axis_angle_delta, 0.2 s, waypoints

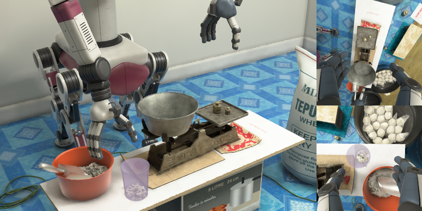R 692 -244 451, 32 6 -95, 14 -99 -1, 118, tips 0 -69 145, 23 67 147, 0 67 147, -23 66 147. L 625 196 681, 0 0 -100, 98 17 0, 100, tips 0 59 145, 23 -58 147, 0 -58 147, -23 -58 147. Camera 1768 -693 1145, -78 44 -44, 50 87 -3

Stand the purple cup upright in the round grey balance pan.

right position: 1.9 2.8 -1.0; rotation: -0.20 0.49 0.85 8.7; gripper: 11.8; thumb: 0.0 0.0 0.0; index: 0.0 0.0 0.0; middle: 0.0 0.0 0.0; ring: 0.0 0.0 0.0
left position: 0.0 0.0 0.0; rotation: -0.86 0.47 -0.21 0.1; gripper: 10.0; thumb: 0.0 0.0 0.0; index: 0.0 -0.1 0.0; middle: 0.0 -0.1 0.0; ring: 0.0 0.0 0.0
